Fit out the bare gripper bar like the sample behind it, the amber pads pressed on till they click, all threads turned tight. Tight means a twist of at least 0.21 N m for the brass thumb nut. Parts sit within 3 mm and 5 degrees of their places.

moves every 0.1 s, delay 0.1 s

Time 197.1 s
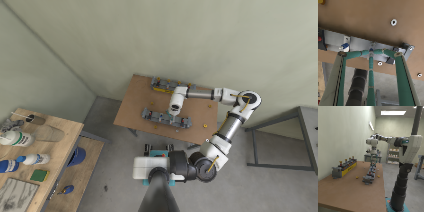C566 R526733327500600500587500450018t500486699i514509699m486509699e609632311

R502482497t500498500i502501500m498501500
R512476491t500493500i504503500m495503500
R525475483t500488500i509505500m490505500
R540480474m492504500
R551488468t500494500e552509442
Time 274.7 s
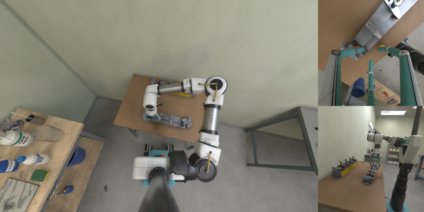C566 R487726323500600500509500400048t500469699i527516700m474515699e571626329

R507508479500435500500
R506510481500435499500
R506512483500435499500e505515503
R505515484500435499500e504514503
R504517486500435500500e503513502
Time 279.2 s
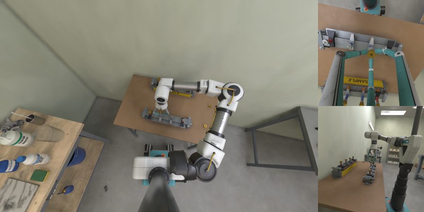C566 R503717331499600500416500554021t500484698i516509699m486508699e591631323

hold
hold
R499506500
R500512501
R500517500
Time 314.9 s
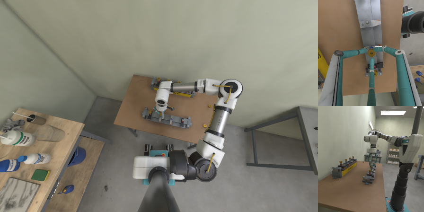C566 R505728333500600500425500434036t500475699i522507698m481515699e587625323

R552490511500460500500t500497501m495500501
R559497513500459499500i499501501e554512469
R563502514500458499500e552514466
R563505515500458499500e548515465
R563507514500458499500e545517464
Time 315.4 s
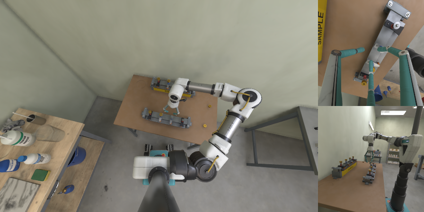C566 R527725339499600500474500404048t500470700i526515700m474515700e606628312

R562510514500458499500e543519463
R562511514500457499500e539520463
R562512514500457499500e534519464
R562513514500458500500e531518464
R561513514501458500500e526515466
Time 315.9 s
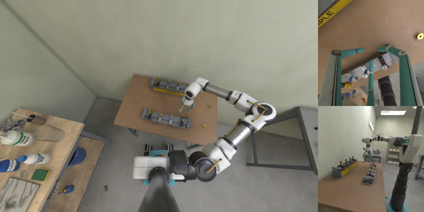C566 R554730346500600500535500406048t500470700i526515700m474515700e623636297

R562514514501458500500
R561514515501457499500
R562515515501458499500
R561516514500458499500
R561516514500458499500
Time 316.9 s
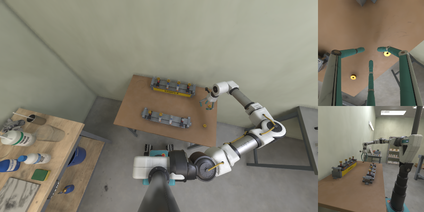C566 R606744359499600500600501500048t500470700i526515700m474515700e636647278

R540516508501474499500
R527511506501482499500
R514506503
hold
R500499499
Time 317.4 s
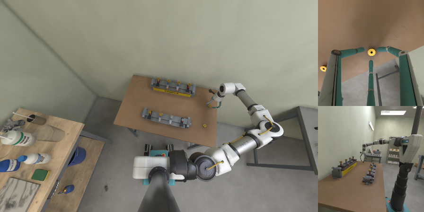C566 R620750362500600500595500530048t500470700i526515700m474515700e636650278

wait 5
R498498499
hold
hold
R499506499t500505500i495498500m505497500
R499513498500499500500
R499514498t500505500i495498500m505497500
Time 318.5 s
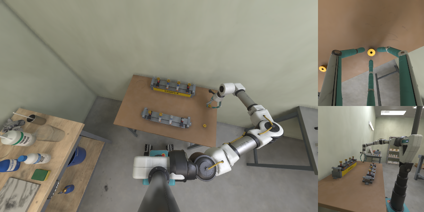C566 R620751362500600500595500530042t500473700i524514700m476514700e636650278

R499509499t500505500i496497500m505497500
R499503499500500500500t500505500i496497500m505497500
Rt500505500i496497500m505497500
Rt500505500i496498500m505497500
Rt500505500i495498500m505497500
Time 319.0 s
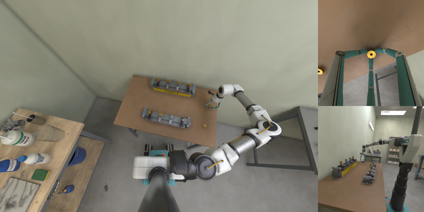C566 R620755362500600500595500531026t500481700i518510700m484510700e635651279

Rt500505500i499500500m501500500
R499497499500499500500t500504499i494497498m506496498
R499490498500494500500t500510496i486492494m515492494
R496481497500487500500t500515494i478487491m522487490
R487473492500476500500t500516494i478487491m522488490
R476470486500468500500t500515495m521488491
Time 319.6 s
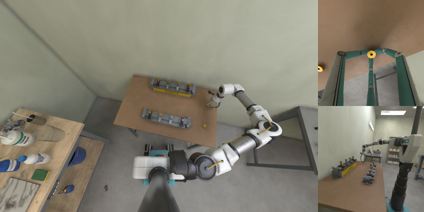C566 R620752362500600500593500537021t500484699i516509699m486508699e635651278

R464469479500463500500
R456469475500461500500m521489492e504492486
R451470472500461500500e503491489
R449471470500461500500
R448473469499461500500
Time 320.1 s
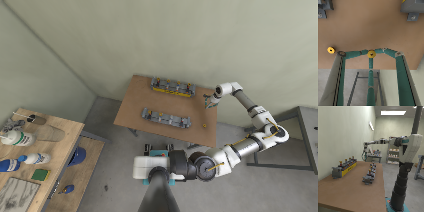C566 R606740354500600501563500578021t500485699i516509699m486508699e637648273

R447474469499461500500
R447475469499461500500
R447477469499461500500
R447477470500461500500
R447478469500460500500e495491510
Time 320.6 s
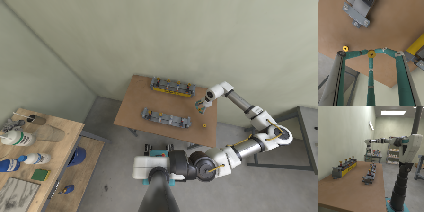C566 R584730341500600500510500600021t500485699i516509699m486508699e638645272

R446478469500461500500e493489514
R446479468499461500500t500514495m521490492e491485517
R448481470499464500500
R452484472499467500500
R459488476499473501500
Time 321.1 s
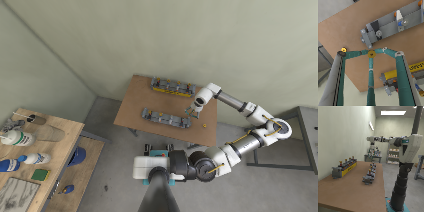C566 R562721329501600501454500589021t500485699i517509699m487508699e634639279

R467493480499479501500
R479496487499487501500
R489498493500494500500
hold
hold
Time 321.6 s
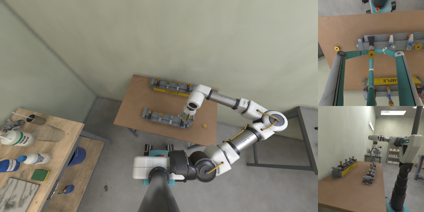C566 R550718321500600500431500572021t500485699i517509699m487509699e630636287

hold
hold
Ri477488491
hold
hold
R500506500
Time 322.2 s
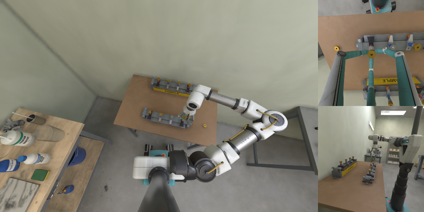C566 R550718321500600500431500572021t500485699i516509699m487509699e630636287

R501512501
R501517501
R500518500
R499519499
R499518499
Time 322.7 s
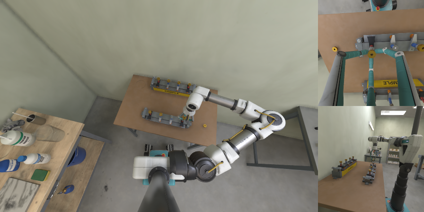C566 R550724322500600500431500572021t500485699i516509699m486509699e630638287

R498515499i477488491m522490492e502503499
R499510499e502502498
R498507499
R499507499
hold
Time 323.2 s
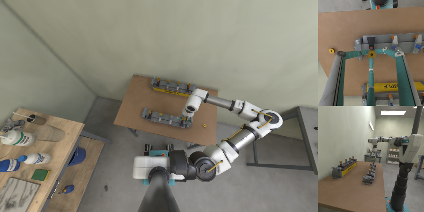C566 R550730322500600500431500572021t500485698i516510699m487509699e630640289

R499502499
hold
hold
R499500499500524500500
R499500498500549500500
R498500498500567500500t501513496i476489491e502500497
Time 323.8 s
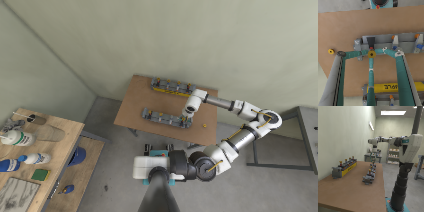C566 R550731322500600500435500576021t500485699i517509699m487509699e630641289

R498500498500574500500
R497500498500575500500
R497500498500576500500e501501498
R497500499500576500500t501513495i475490490
R497499499500576500500e502498497
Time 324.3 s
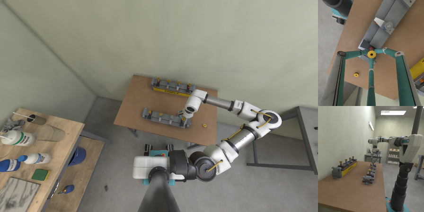C566 R550731322500600500531500595021t500485699i517509699m487509699e630641289

R497499500500576500500
R497499500500576500500
R497500501500576500500e502499498
R498500501500576500500
R498499501500576500500
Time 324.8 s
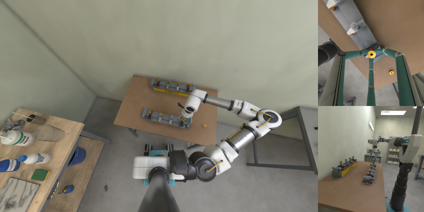C566 R549731322500600500599500515021t500485698i516509699m487509699e629640290

R498500501500576500500t501513496m521489491e501501498
R499500501500575500500
R499500501500575500500e501498497
R500500501500575500500
R500499501500576500500
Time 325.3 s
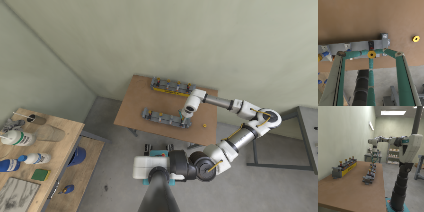C566 R549731322500600500558500418021t500485698i516510699m486509699e629639290

R500499501500576499500e502499497
R500500500500576499500
R501500500500575499500t501512496m522490491
R501500500501575500500e504502494
R501499499501576500500
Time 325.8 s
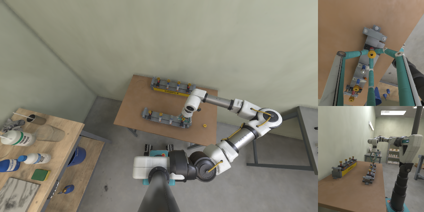C566 R549731323500600500453500412021t500485698i516510699m486509699e629639290

R501499499500576500500e502498495
R500500498500576500500
R500499498500571500500
R500499498500551500500t501511497
R500499499500528500500
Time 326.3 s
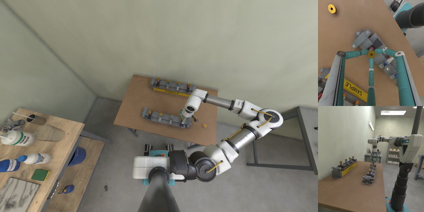C566 R550731323500600500400500501021t500485698i517510699m487509699e629638289

hold
hold
Rt501510497i477491491m518490493
Rt501512496i475490490m520489492
R499500499500497500500t501506498i487495496m511494496
